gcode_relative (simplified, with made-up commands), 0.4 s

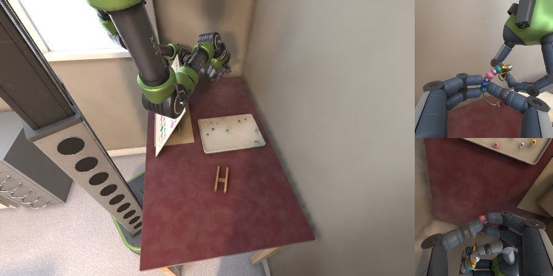R 549 31 184, 11 23 -97, -99 12 -9, 2, tips 0 -10 129, 12 11 131, -12 7 130. L 588 80 210, 60 -80 5, -78 -60 -20, 5, tips 0 12 128, 12 -10 130, -12 -10 130. Base. Camera -34 -595 732, 41 49 -77, 78 -62 2

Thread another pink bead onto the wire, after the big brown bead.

T1 G91 G1 X0.0 Y0.0 Z0.0 A0.0 B0.0 C0.0 S0.0
T2 G91 G1 X0.0 Y0.0 Z0.0 A0.0 B0.0 C0.0 S0.0
